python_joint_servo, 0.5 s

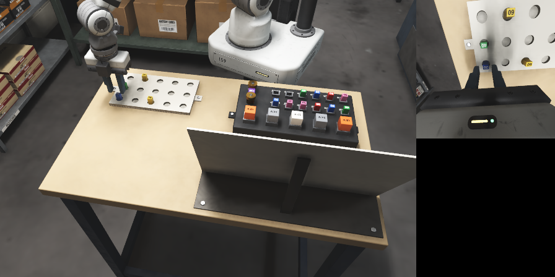R joints 23 29 108 0 42 -44, 530 -197 52, 0 -1 -100, -38 93 -1, 27. Torso joints 483. Base. Camera 1002 433 679, -54 -36 -76, -53 85 -2
arm.servo_j([0.395, 0.514, 1.884, -0.007, 0.736, -0.775])
arm.gripper.move(0.027)
torso.move(0.483)
base.move(0.000, 0.000, 0.000)

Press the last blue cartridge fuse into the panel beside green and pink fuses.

arm.servo_j([0.395, 0.548, 1.897, -0.008, 0.690, -0.775])
arm.gripper.move(0.024)
